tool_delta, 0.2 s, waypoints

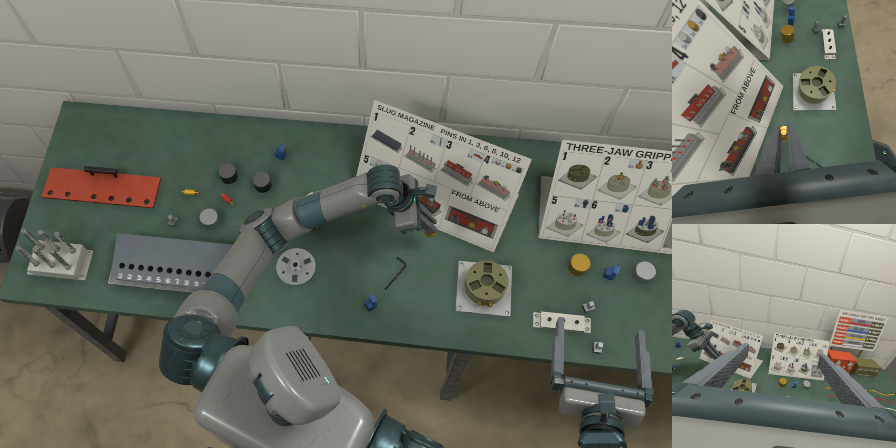R 408 1312 374, 20 31 93, 98 -3 -20, 128. L 149 1674 758, 45 89 0, 1 0 -100, 11. Base. Camera 1846, -5 91 42, 100 5 0

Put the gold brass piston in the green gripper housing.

R500500500500500500500 L550542514503501496489 B500500500
